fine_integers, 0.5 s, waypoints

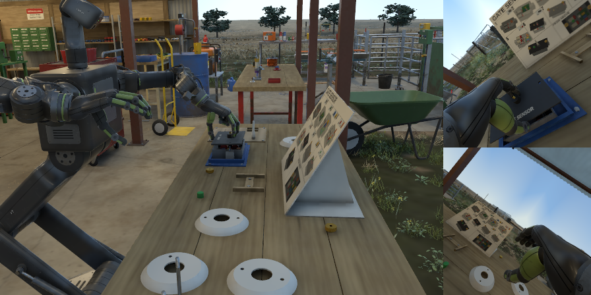R 330 -400 245, 67 19 -71, 69 18 70, 70, tips 15 5 125, 21 89 126, 4 89 125, -12 90 122, -27 91 108. L 467 151 76, 14 -3 -99, -99 1 -15, 62, tips 15 -6 125, 24 -82 125, 6 -84 125, -10 -43 56, -22 -42 51. Base. Camera 635 -1264 460, -12 95 -29, 99 12 -3
32979,-40036,24498,15502,20268,8322,6950,1505,460,12455,2105,8911,12567,403,8910,12540,-1242,9005,12172,-2740,9135,10806,46725,15134,7561,-21454,21769,-1939,6150,1517,-647,12469,2384,-8172,12545,594,-8423,12491,-994,-4325,5572,-2192,-4189,5062,0,0,0

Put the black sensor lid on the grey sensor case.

32975,-40032,24497,15498,20269,8313,6919,1522,479,12412,2099,8936,12556,404,8891,12538,-1245,8986,12173,-2753,9178,10819,46552,15205,7338,-21496,21715,-1858,4698,1596,-2221,12424,2270,-7373,12422,576,-7638,12372,-1025,-4262,5598,-2159,-4188,5053,3,1,-1
